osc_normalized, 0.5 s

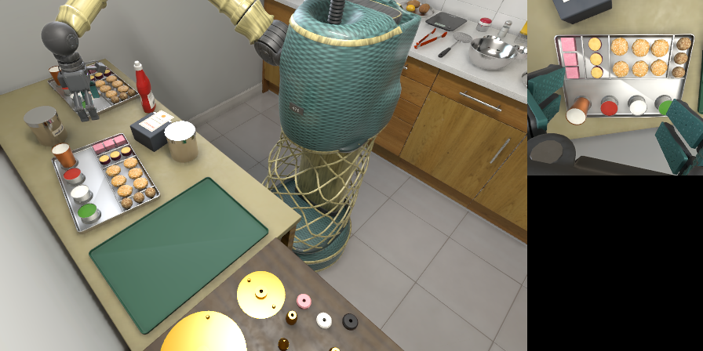R 709 -453 283, 1 0 -100, 50 87 1, 112. Base. Camera 978 536 938, -50 -44 -74, -68 73 2

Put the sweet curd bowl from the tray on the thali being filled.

[0.001, 0.009, 0.004, 0.000, 0.000, 0.000, -0.99, 0.000, 0.000, 0.000]
